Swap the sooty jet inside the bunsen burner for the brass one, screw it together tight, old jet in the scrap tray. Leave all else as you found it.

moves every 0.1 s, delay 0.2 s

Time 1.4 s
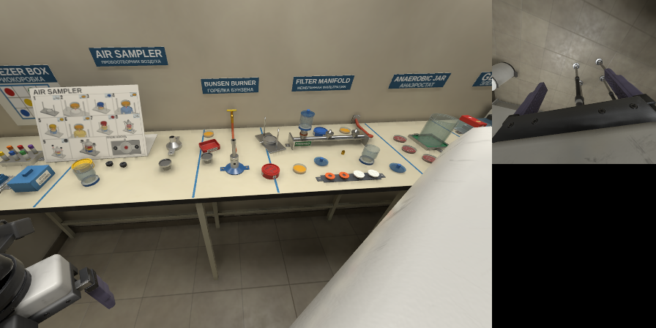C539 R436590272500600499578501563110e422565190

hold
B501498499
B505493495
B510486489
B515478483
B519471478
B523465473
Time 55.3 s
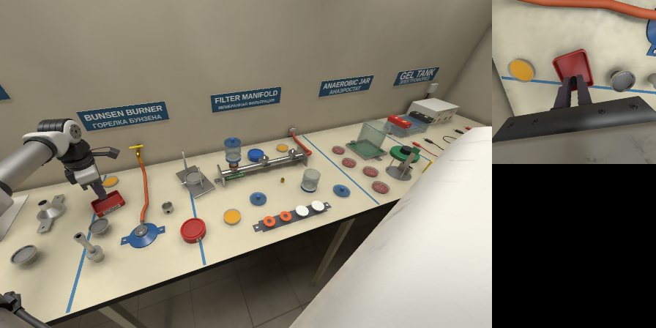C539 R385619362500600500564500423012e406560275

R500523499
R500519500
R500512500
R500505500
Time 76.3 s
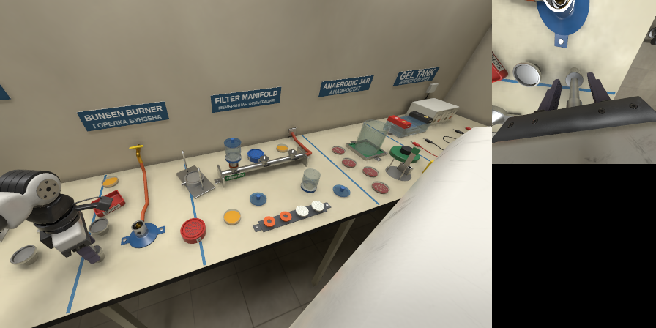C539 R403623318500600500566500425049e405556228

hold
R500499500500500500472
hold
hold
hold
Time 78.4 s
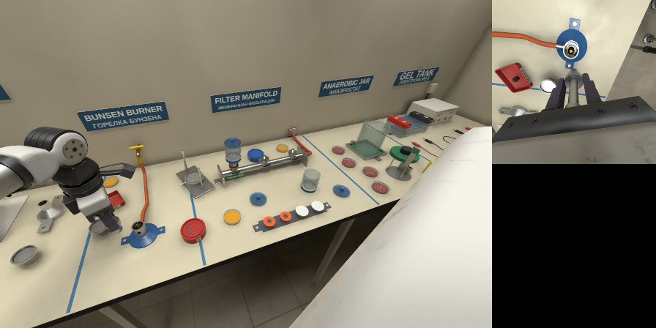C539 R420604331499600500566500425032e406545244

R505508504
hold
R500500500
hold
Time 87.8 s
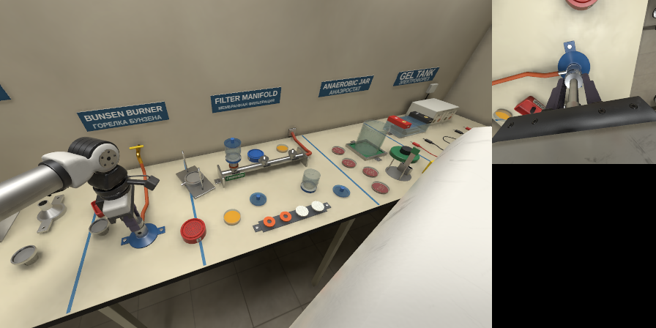C539 R425615334500600500519500402032e404549248

R500501499500558501500
R500501499500559501500
R500501498499559500500e496517501
R500501498499559500500
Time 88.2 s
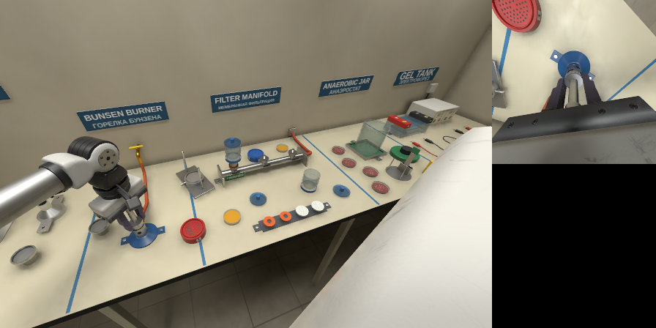C539 R425615335500600501443500418032e403555248

R500501498499559501500
R500501498499559501500
R499501498499559501500
R499501498499559501500
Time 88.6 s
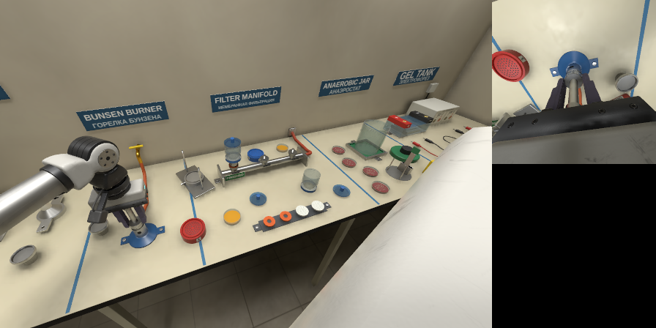C539 R425615335500600501401500485031e402561248

R499501498499559501500
R499501498499558501500e498513502
R498501498500558501500
R498501498500558501500
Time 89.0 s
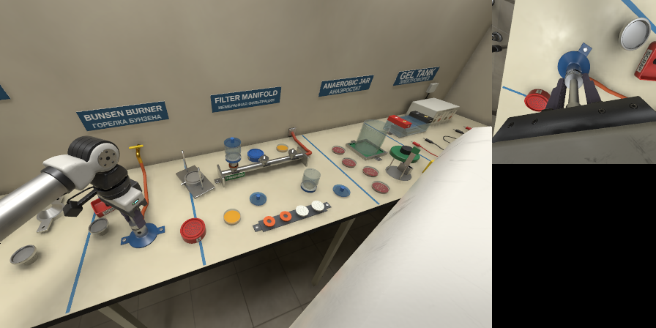C539 R425615335501600500421500561031e401565249

R498501498500559501500
R498501498500559501500
R498501499500559501500
R498501499500558501500
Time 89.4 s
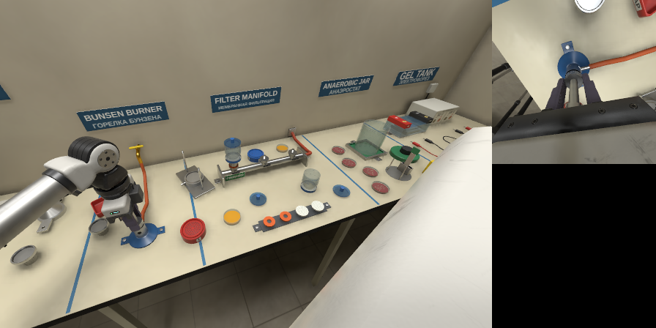C539 R425615335501600500489500599031e400569249

R498501499501558501500e501496499
R498501499501559501500e501492498
R498501499501559501500
R498501499500559501500
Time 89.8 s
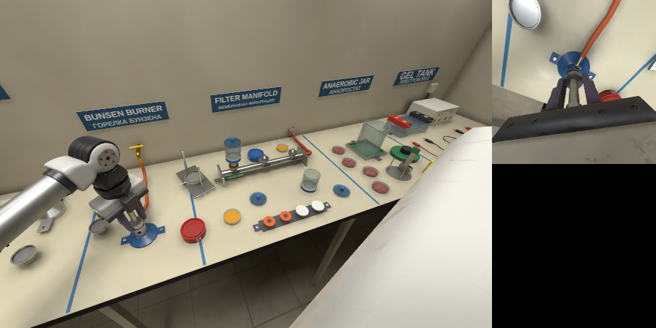C539 R425614335501600500564500577031e400569249

R498501500500555501500
R498501500500536501500
R499501500500515501500
hold
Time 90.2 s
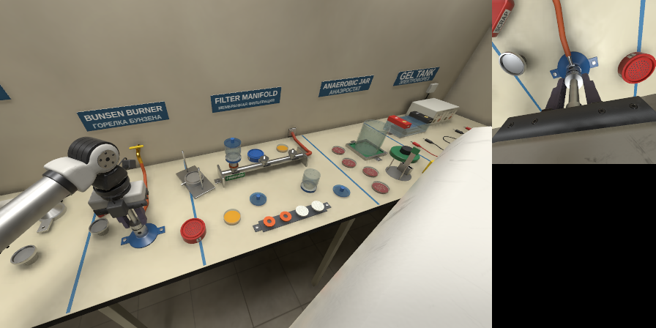C539 R425615334501600500599499515031e400571250

hold
R499501500500500501510
hold
hold
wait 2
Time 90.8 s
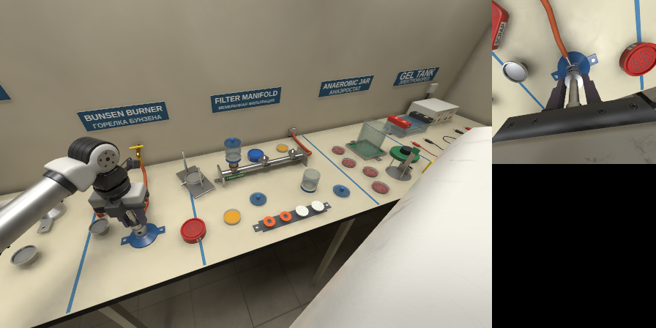C539 R425615334501600500599499514031e400571250

hold
R500500500500496500500
R500500500500477500500
R499500500500456500500
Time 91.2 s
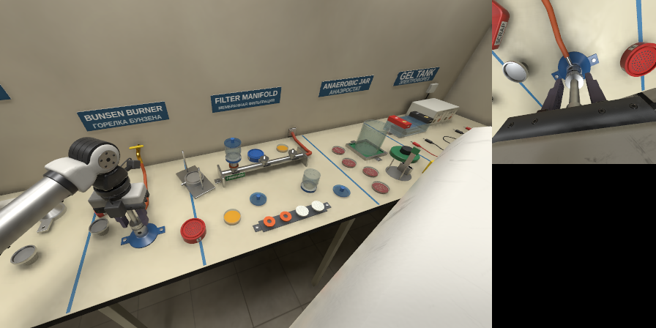C539 R425615334500600500599500516041e400571250

R500500500500444500500
R500500500500442499500
R500500500500442499500
R500500500500441500500
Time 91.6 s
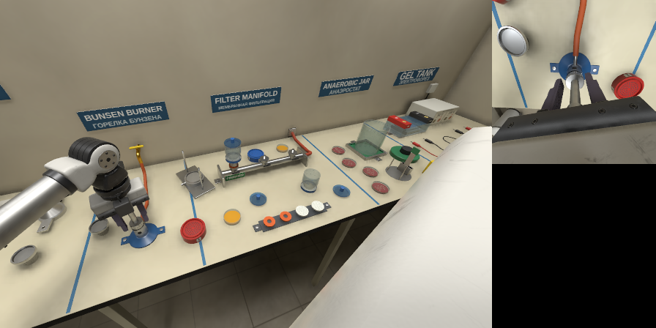C539 R425615334500600500567500574041e401568249

R500500500500441500500
R500500500500441500500
R500500500500442500500
R500500500500442500500
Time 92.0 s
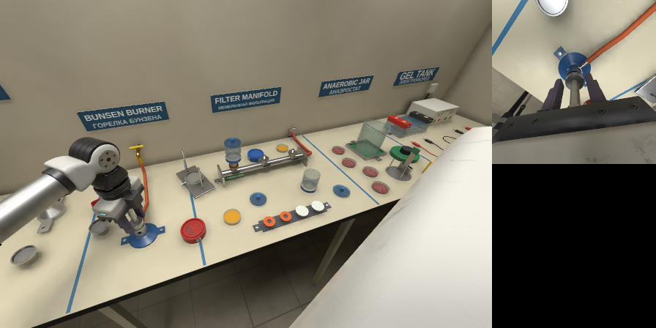C539 R425615334500600500493500600041e401564248

R500500500501442500500e501493497
R500500500501441500500
R500500500500441499500
R500499500500441499500
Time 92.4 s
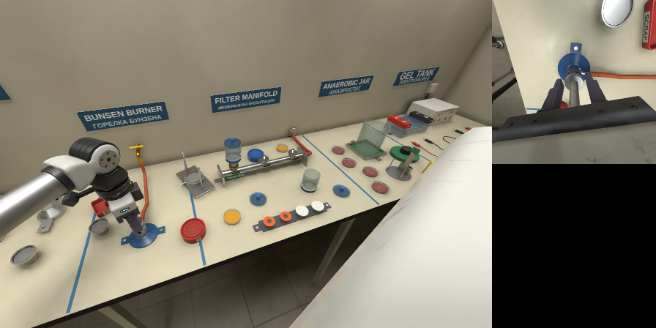C539 R425615334500600500424500564041e402560248

R500499500500442500500
R500500500500442500500
R500500500500441500500
R500500500501441500500
